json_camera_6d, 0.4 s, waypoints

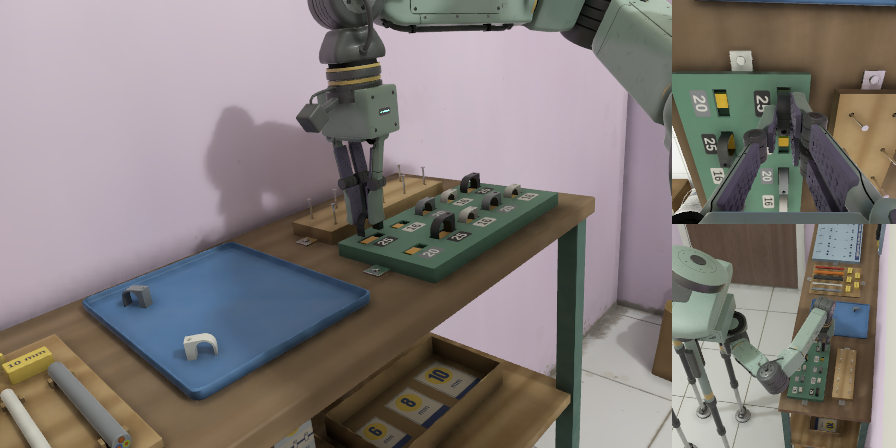R 40 -20 671, 12 94 33, -69 -16 71, 11. Base. Camera 268, -13 -93 -33
{"arm": {"position": [0.040, -0.020, 0.671], "rotation": [-0.718, 0.312, -0.622, -0.685, -0.160, 0.711], "gripper": 0.011}, "base": [0.000, 0.000, 0.000]}

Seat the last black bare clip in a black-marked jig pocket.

{"arm": {"position": [0.042, -0.009, 0.675], "rotation": [-0.717, 0.313, -0.622, -0.686, -0.160, 0.710], "gripper": 0.007}, "base": [0.000, 0.000, 0.000]}
